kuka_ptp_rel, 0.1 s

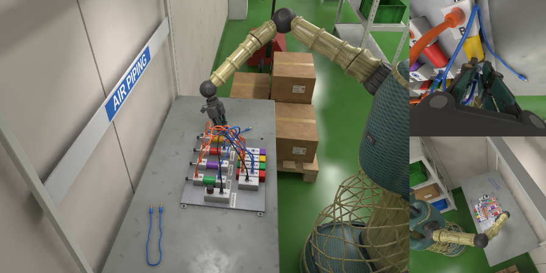R joints 118 45 30 88 -42 -66 -124, 737 -380 79, -28 25 -93, -68 -74 0, 13. Torso joints 717. Base. Camera 865 861 1078, -2 -77 -64, -100 6 -4

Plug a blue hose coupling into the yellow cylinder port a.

PTP_REL {A1 -0.44, A2 -0.11, A3 -0.02, A4 -0.10, A5 -0.18, A6 0.62, A7 -0.15}
GRIP(0.0)
